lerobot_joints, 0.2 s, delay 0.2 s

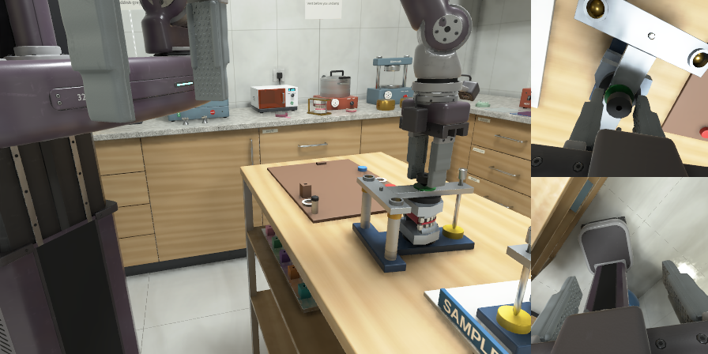R joints -8 8 4 138 0 31 8, 315 -152 1165, 0 0 -100, 0 -100 0, 94. L joints 10 39 35 77 0 29 -145, 483 260 991, 1 0 -100, -71 71 -1, 36. Torso joints 874. Base. Camera 489 -351 1187, -42 85 -33, 90 44 -3
{"right_j1.pos": -8.2, "right_j2.pos": 7.8, "right_j3.pos": 3.6, "right_j4.pos": 137.5, "right_j5.pos": 0.0, "right_j6.pos": 31.1, "right_j7.pos": 8.2, "right_grip.pos": 100, "left_j1.pos": 9.7, "left_j2.pos": 38.8, "left_j3.pos": 34.6, "left_j4.pos": 76.8, "left_j5.pos": 0.4, "left_j6.pos": 29.3, "left_j7.pos": -145.1, "left_grip.pos": 39, "t1.pos": 874.1, "forward.pos": 0.0, "left.pos": 0.0, "turn_left.pos": 0.0}

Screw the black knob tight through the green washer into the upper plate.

{"right_j1.pos": -8.2, "right_j2.pos": 7.9, "right_j3.pos": 3.6, "right_j4.pos": 137.5, "right_j5.pos": 0.0, "right_j6.pos": 31.1, "right_j7.pos": 8.2, "right_grip.pos": 100, "left_j1.pos": 9.6, "left_j2.pos": 38.8, "left_j3.pos": 34.5, "left_j4.pos": 76.9, "left_j5.pos": -0.1, "left_j6.pos": 29.3, "left_j7.pos": -100.7, "left_grip.pos": 39, "t1.pos": 874.1, "forward.pos": 0.0, "left.pos": 0.0, "turn_left.pos": 0.0}
